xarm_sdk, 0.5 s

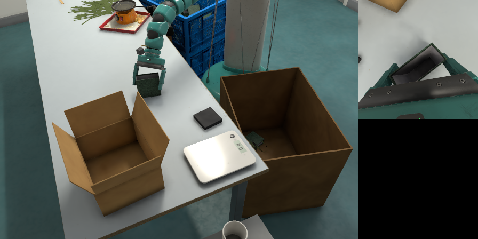R 939 -194 812, 64 3 -77, 4 -100 0, 110. Camera 1846 379 1667, -63 -30 -71, -38 92 -6
arm.set_servo_cartesian([939.1, -194.2, 812.4, -180.0, -39.7, 2.5])
arm.set_gripper_position(848)

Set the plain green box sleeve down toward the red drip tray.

arm.set_servo_cartesian([938.7, -193.1, 813.5, -180.0, -39.8, 11.9])
